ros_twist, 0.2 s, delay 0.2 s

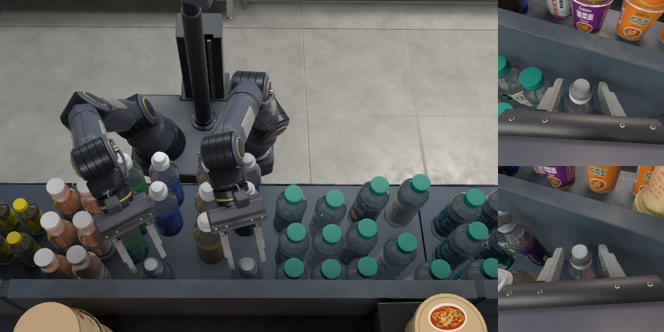R 606 -59 1496, 70 41 -59, 50 -86 0, 53. L 604 139 1494, 78 22 -59, 26 -96 -1, 53. Base. Camera 915 130 2553, -44 1 -90, 0 100 1

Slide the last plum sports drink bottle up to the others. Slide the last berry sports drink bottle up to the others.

right_twist: {linear: {x: -0.003, y: 0.000, z: 0.001}, angular: {x: 0.00, y: 0.00, z: 0.00}}
right_gripper: {position: 0.053}
left_twist: {linear: {x: -0.002, y: 0.000, z: 0.000}, angular: {x: 0.00, y: 0.00, z: 0.00}}
left_gripper: {position: 0.053}
cmd_vel: {linear: {x: 0.000, y: 0.000}, angular: {z: 0.00}}
